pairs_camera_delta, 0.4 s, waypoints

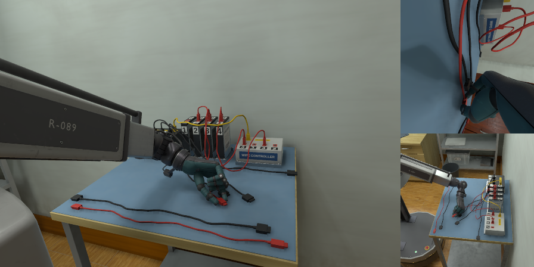R 50 178 648, 36 78 -52, 92 -20 33, 0, tips 13 37 123, 15 65 122, 6 37 87, -9 31 78, -18 32 70. Base. Camera 386, -9 -95 -31

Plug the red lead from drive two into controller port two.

position x=+0 y=-1 z=+0 rotation rx=+0.1 ry=-0.2 rz=+0.4 thumb thumb_x=+4 thumb_y=+18 thumb_z=-8 index index_x=+3 index_y=-18 index_z=-4 middle middle_x=+0 middle_y=-2 middle_z=-4 ring ring_x=+0 ring_y=-1 ring_z=-4 little little_x=+2 little_y=-1 little_z=-4 | base forward=+0 left=+0 turn_left=+0.0
